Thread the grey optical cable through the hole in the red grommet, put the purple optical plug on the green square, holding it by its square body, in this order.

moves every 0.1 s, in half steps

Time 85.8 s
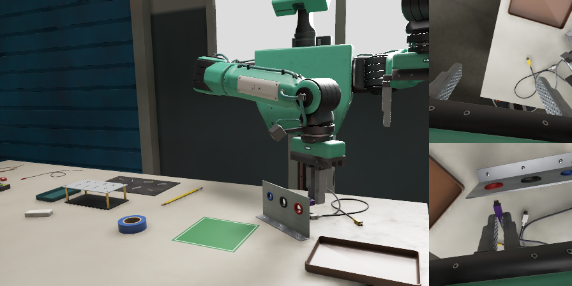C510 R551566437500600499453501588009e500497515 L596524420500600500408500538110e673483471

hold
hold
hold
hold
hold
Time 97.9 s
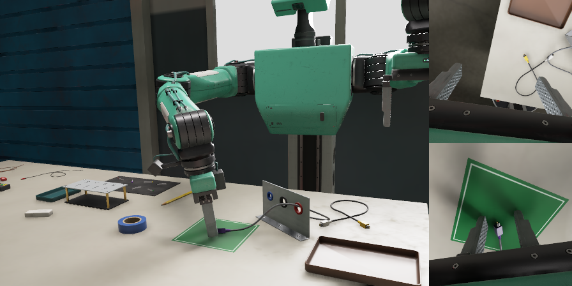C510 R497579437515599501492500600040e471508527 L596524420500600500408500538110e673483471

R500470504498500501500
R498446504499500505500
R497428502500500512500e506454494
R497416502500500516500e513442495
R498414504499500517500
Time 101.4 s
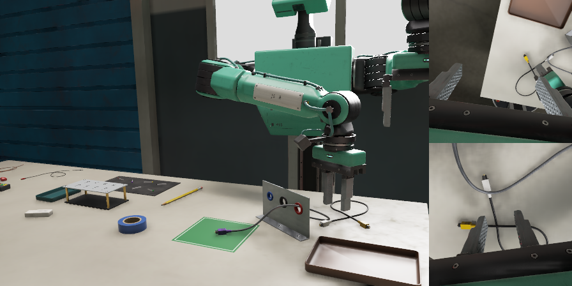C510 R566573449499600500451499587040e502500514 L596524420500600500408500538110e672484471

R498512501
R499526503499500498500
R499532505499502498500
R495526508497506499500
R496514512498510501500
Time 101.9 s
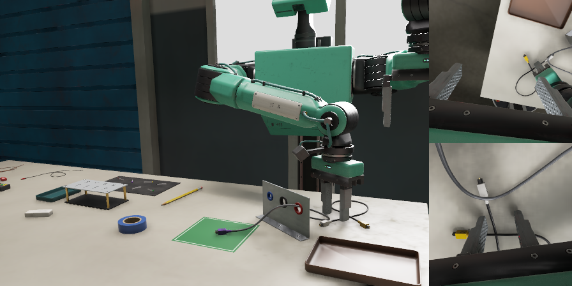C510 R566579450500600500453500588040e501503514 L596524419500600500408500538110e672484471

R498504515500514500500
R498498515500514500500
R498498515499514498500
R498498515500514500500
R496498516500516500500
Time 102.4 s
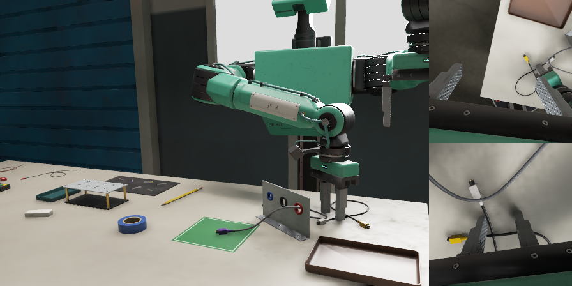C510 R565580454500600500466500594040e498503515 L596524420500600500408500538110e672484471

R499498517500516500500e496492500
R498496515500514500500e494492501
R498496515500514500500
R496498516500514500500
R496498516500514500500
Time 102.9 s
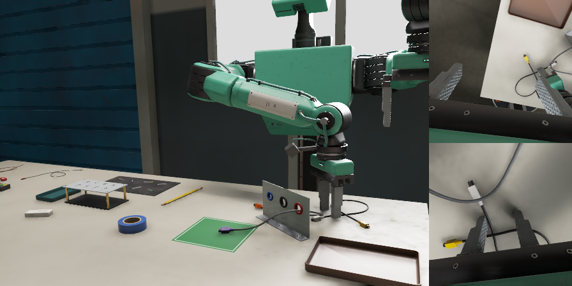C510 R565580457500600500479500598040e496501515 L596524420500600500408500538110e673484471

R498498515500514500500
R497498514500514500500
R498498515500514500500
R498494515499514498500
R498486515499514498500
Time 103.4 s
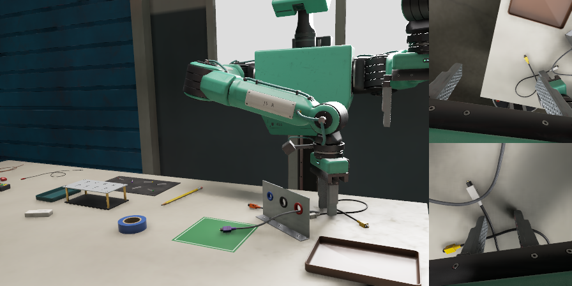C510 R564580460500600500490500600040e493501516 L596524419500600500408500538110e673484471

R497460511
R499434505
R499414503e498452504
R500414504
R499430503
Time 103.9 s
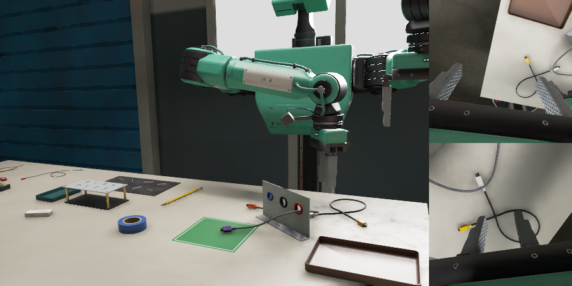C510 R564561461501600499494501600040e491491517 L596524420500600500408500538110e673483471

R498454504
R498476504
hold
hold
hold
hold
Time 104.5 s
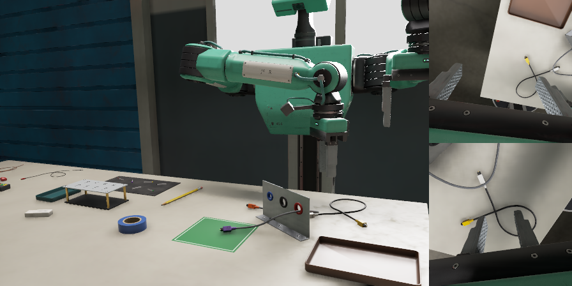C510 R564557461501600500494500600040e491488518 L596524420500600500408500538110e673483471

hold
R498500501
hold
hold
hold
hold
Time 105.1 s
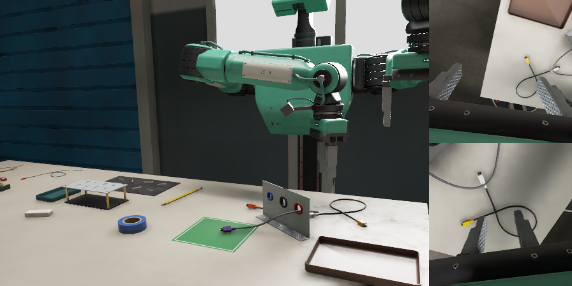C510 R564558461501600500494500600040e491488518 L596524420500600500408500538110e673483471

hold
hold
hold
hold
